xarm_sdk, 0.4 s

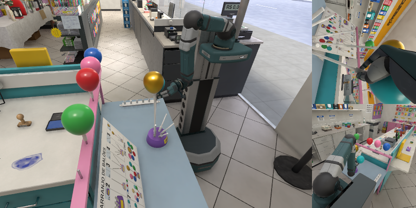R 260 -497 100, -11 -90 -43, 81 -33 49, 2, tips 15 33 124, 16 57 126, 6 43 68. Base. Camera 1054 -720 673, -77 21 -60, 25 97 3
arm.set_servo_cartesian([260.3, -496.7, 99.8, 131.4, 49.4, 27.0])
arm.set_gripper_position(17)
arm.move_thumb(14.6, 33.4, 124.1)
arm.move_index(15.7, 57.1, 126.4)
arm.move_middle(6.2, 43.4, 68.2)
base.move(0.0, 0.0, 0.0)

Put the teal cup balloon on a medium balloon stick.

arm.set_servo_cartesian([262.5, -497.1, 94.7, 131.4, 49.4, 27.0])
arm.set_gripper_position(0)
arm.move_thumb(15.3, 38.9, 122.6)
arm.move_index(16.2, 51.8, 124.9)
arm.move_middle(6.1, 43.4, 68.1)
